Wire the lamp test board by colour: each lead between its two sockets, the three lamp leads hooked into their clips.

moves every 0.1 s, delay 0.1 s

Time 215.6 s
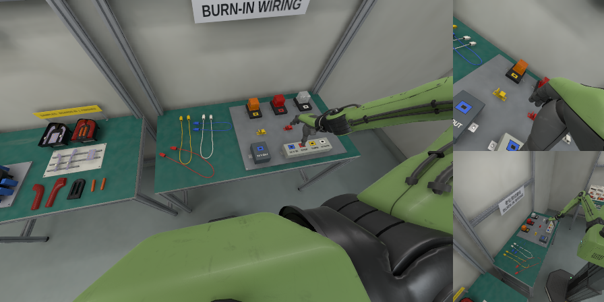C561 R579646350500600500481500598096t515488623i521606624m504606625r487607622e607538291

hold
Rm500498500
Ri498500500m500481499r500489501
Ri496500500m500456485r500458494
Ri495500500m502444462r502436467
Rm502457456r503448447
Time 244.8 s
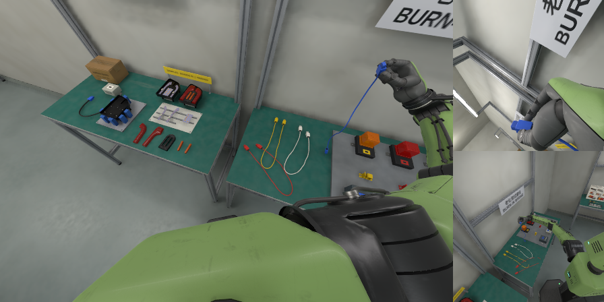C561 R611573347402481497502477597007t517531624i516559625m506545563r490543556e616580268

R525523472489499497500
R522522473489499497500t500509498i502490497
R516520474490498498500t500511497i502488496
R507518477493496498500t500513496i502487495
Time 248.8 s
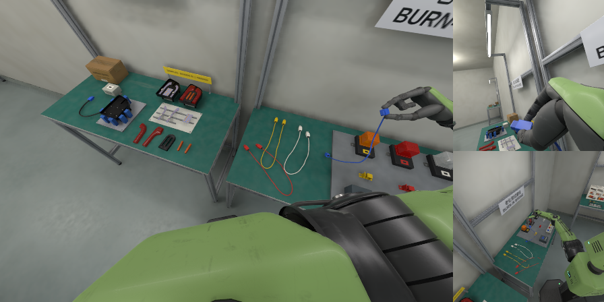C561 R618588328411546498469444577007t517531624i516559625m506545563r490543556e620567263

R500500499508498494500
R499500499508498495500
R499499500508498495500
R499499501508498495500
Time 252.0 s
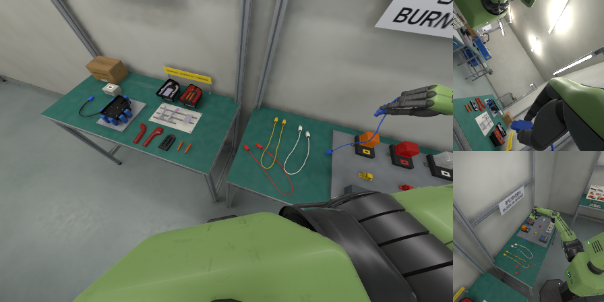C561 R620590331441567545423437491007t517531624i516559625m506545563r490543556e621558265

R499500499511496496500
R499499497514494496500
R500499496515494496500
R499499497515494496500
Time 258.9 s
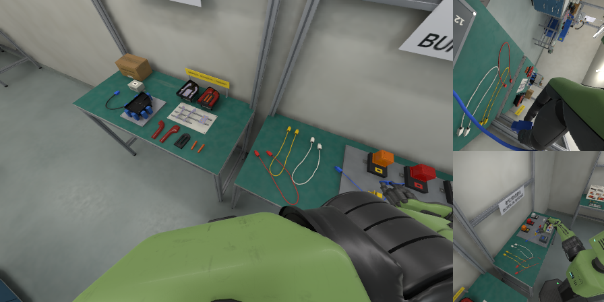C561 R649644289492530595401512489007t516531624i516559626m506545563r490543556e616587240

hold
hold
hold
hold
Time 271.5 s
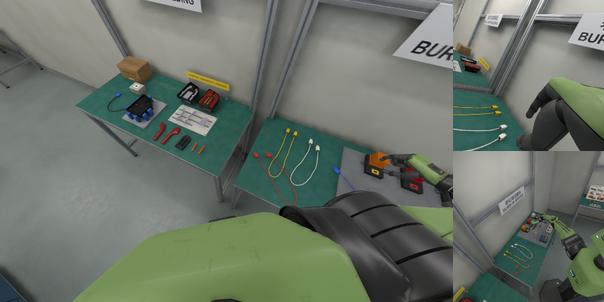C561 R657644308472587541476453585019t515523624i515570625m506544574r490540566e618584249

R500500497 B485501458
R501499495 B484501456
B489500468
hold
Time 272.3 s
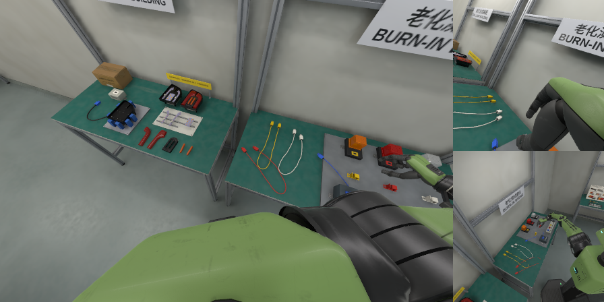C561 R657645308473587541476453585019t515523624i515570625m506544574r490540566e618584248

hold
hold
hold
hold
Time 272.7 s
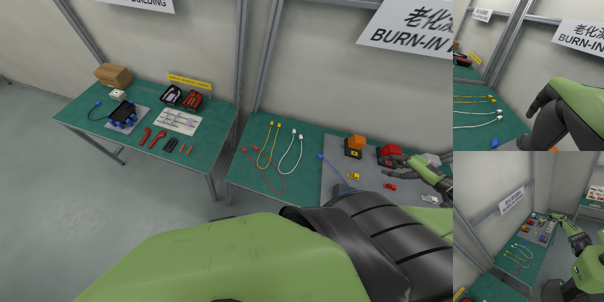C561 R656645308472587541476452585019t515523624i515570625m506544574r490540566e618584249

R500504500e500504500
R500511499e500512500
R500520499e500519500
R500523500e500523500
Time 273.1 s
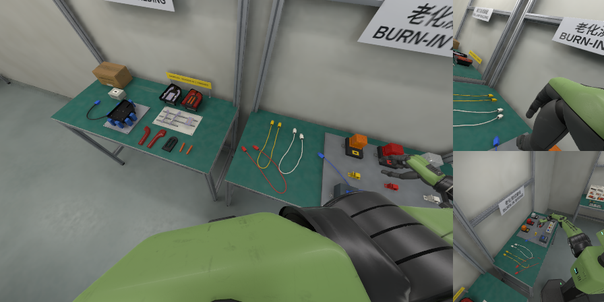C561 R656645309472587541476452585019t515523624i515570625m506544574r490540566e618584250

R500522501e500523500
R500515500e500516501
hold
hold
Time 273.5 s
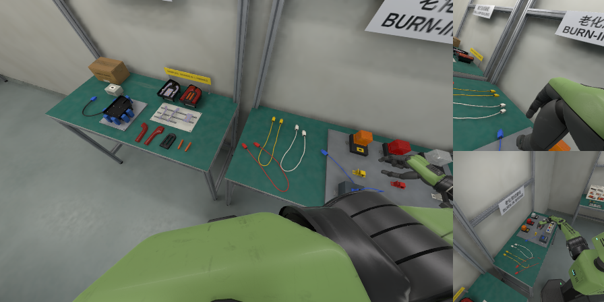C561 R656645308472587541476452585019t515523624i515570625m506544574r490540566e618584249

hold
hold
hold
R499501515497505505500
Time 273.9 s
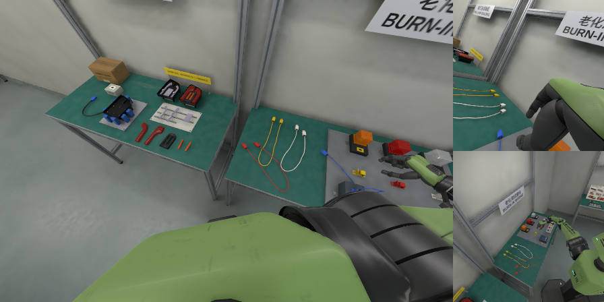C561 R656645308472587541476452585019t515523624i515570625m506544574r490540566e618584249

R498501528495511509500
R495506534494514511500
R493513530494515511500
R490519527495515511500
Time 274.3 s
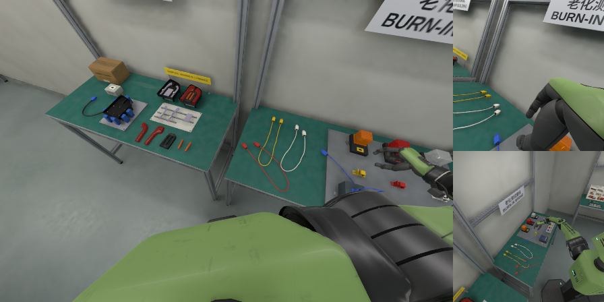C561 R654647320467586539498458591019t515523624i515570625m506544574r490540566e618584250

R489522523495516510500
R488524521495516510500
R488525519496516510500
R487525517496516509500
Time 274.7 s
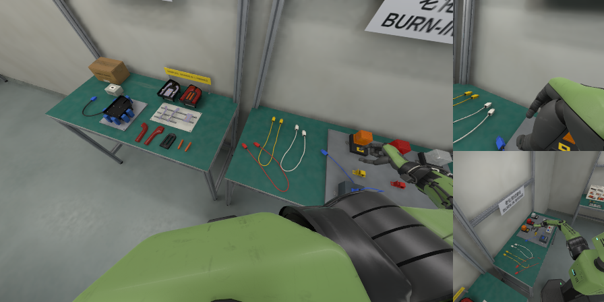C561 R649657329464583542524465591019t515523624i515570625m506544574r490540566e617588249

R487526515496517509500
R488525512497517509500
R490526509497517509500
R494526505498517508500
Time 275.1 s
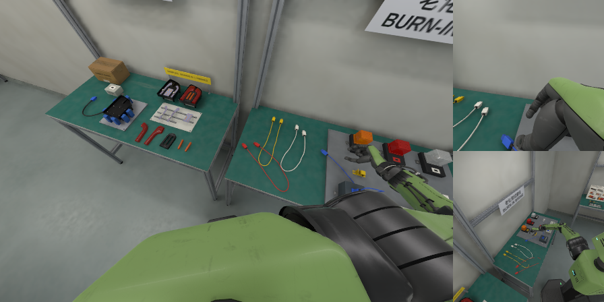C561 R644667334463581546549475583019t515523624i515570625m506544574r490540566e614594247

R499528501499517507500
R501528499499517507500
R502528499500516507500
R501525499500513505500
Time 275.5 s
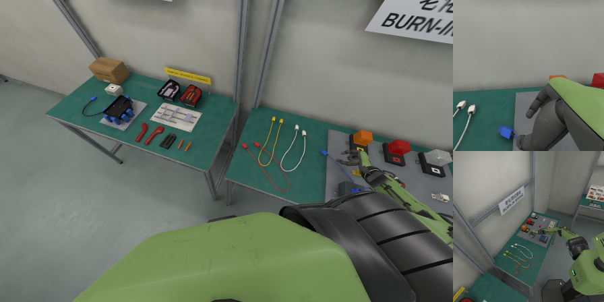C561 R644678335467577554570482569019t515523624i515570625m506544574r490540566e608603247

R500521499500509503500
R499512500500505501500
hold
R500500500
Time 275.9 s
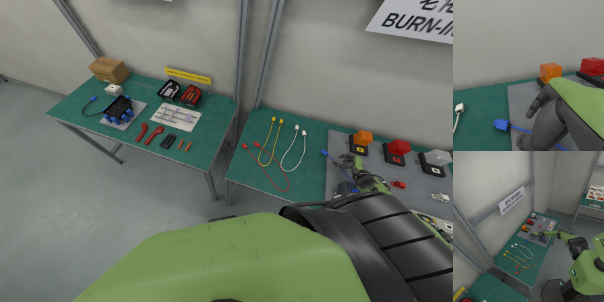C561 R645684335469576557576484563019t515523624i515570625m506544574r490540566e604608248

R500500500500500500500
hold
R499500502
R496505512498502495500
R491509524496504491500
R484508532497503492500
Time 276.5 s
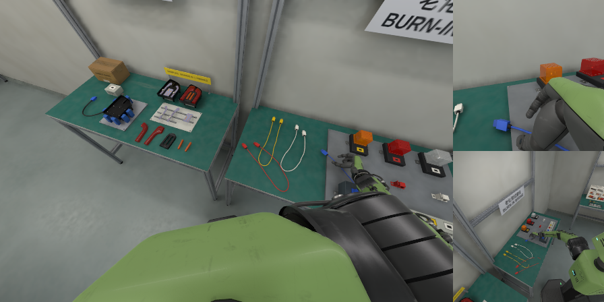C561 R644686338474578556577482562019t515523624i515570625m506544574r490540566e602610251

R481505533500501494500
R487507523501500496500
R495510512501501498500
R501511503501502499500
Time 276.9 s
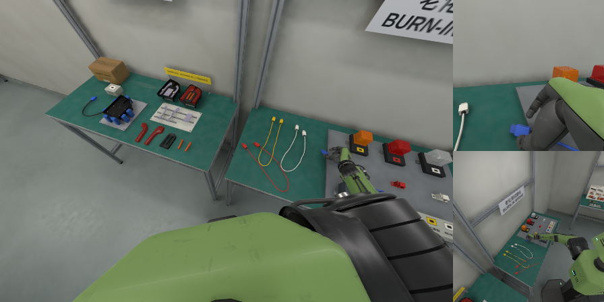C561 R639689348481581556576476560019t515523624i515570625m506544574r490540566e596615258

R501509500
hold
R499502500
hold
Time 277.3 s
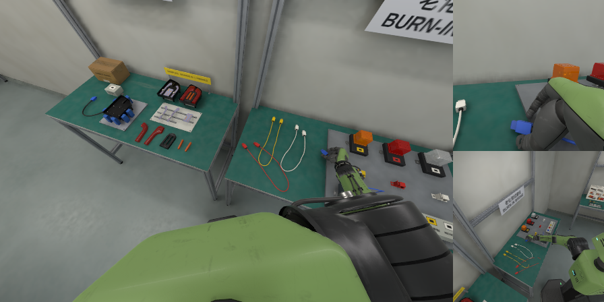C561 R639691349482580557577475559018t515524624i515570625m506544574r490540566e594616261

hold
R500501500t500503500i500497500
Rt500504500i500496500
hold
Rt499504500i500496500
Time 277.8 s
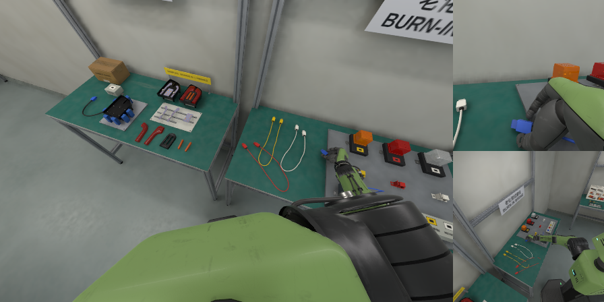C561 R639692349482580557577475559014t516527624i515567625m506544574r490540566e594616261

Rt499504500i500496500
Rt499504500i500496500
R500500500t500504500i500496500
Rt500499500i499500500
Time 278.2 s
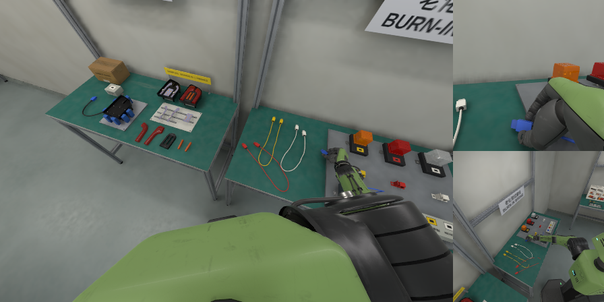C561 R639692349482580557577475559008t515531624i515564625m506544574r490540566e594616261

Rt500505499i500495499r500500499
Rt501510497i502490497m500500497r500500497
Rt501514496i502487496
Rm500500497r500500497
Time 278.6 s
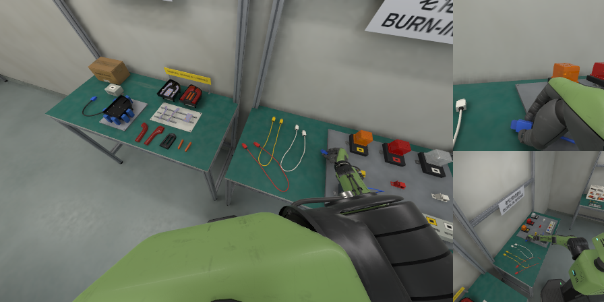C561 R639692349482580557577475559004t516533624i516561625m507544572r490540564e594616261

Rt501512496i502488496m500500497r500500497
Rt501507498i501494498m500500497
Rt500505499i500497499m500500497r500500497
R499500501t501505498m500500497r500501497
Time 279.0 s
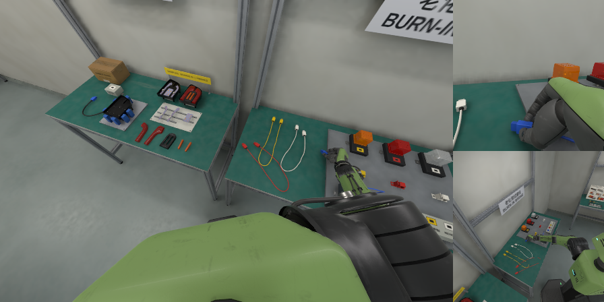C561 R639692349482580557577475559003t515534624i516560624m507544569r490540561e594616261

R491501505500499500500t501506498i501495499m500500497
R484501510499499500500i501495499m500500497r500501498
R486500508499499500500m500500497r500501498
Rm500501498
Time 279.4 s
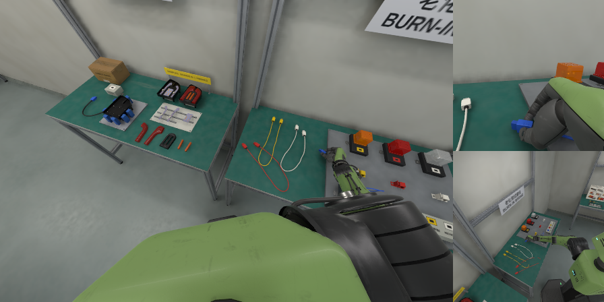C561 R634692351482581556576476560002t515535623i516560625m507544565r490541558e593617261

Rm500501498r500501499
Rr500501499
hold
hold
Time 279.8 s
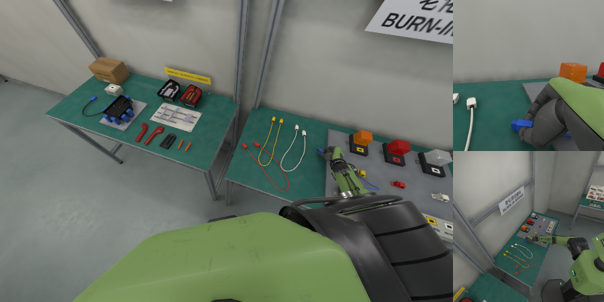C561 R634692351481581556576476560002t515535623i516560625m507545563r490543556e593617260

Rt500503499i500497499
Rt500501500i500499500
R500500500t500499500i500501500
Rt500498500i500503500
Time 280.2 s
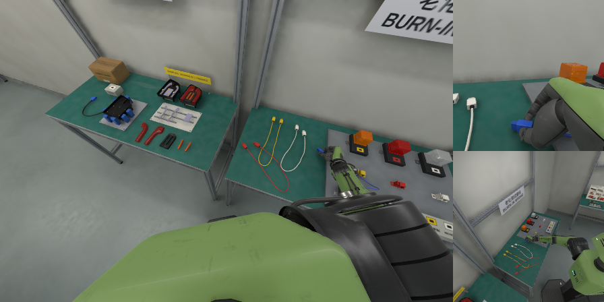C561 R634692351481581556576476560003t515534623i516560625m507545563r490543556e593617260

Rt500496500i500504500
Rt500493500i500507500m500500502r500499502
Rt500493501m500499506r500499505
Rt500493501i499505501m500498507r500499505
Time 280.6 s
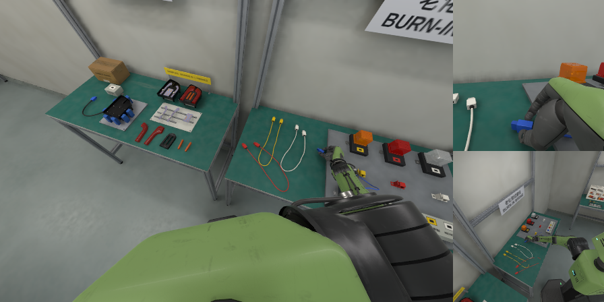C561 R634692351481581556576476560010t515530623i516566625m507545564r490542557e593617261

Rt500493501m500499507r500499505
Rt499493501m499500506r500499505
Rt499493501m499501503r500499505
Rm500500502
